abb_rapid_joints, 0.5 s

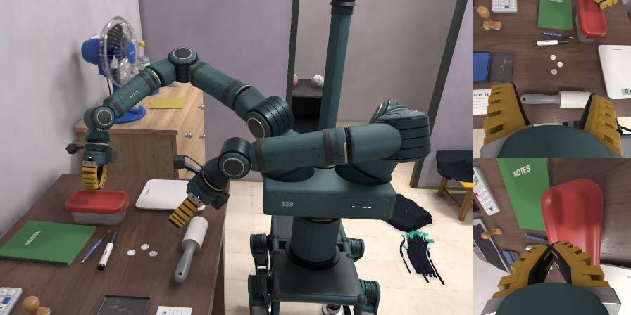R joints -43 -57 -91 102 126 -47 -131, 208 -681 119, 49 -3 -87, -87 5 -50, 0. L joints -17 77 56 88 114 -38 -8, 380 -382 177, -11 -63 -77, -99 17 0, 80. Torso joints 25. Camera 1094 -214 691, -88 -5 -46, -6 100 1
T_ROB_R: MoveAbsJ [-42.8,-56.7,-90.5,102.4,125.6,-46.5,-130.7], vmax, fine, tool0;
T_ROB_R: g_MoveTo 0.0;
T_ROB_L: MoveAbsJ [-16.9,76.8,56.4,87.8,114.1,-38.2,-7.7], vmax, fine, tool0;
T_ROB_L: g_MoveTo 80.5;
Set_torso [24.7];

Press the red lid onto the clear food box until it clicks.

T_ROB_R: MoveAbsJ [-37.0,-64.0,-85.7,103.9,127.8,-47.0,-138.3], vmax, fine, tool0;
T_ROB_R: g_MoveTo 40.0;
T_ROB_L: MoveAbsJ [-16.9,76.9,56.4,87.7,114.1,-38.2,-7.7], vmax, fine, tool0;
T_ROB_L: g_MoveTo 80.0;
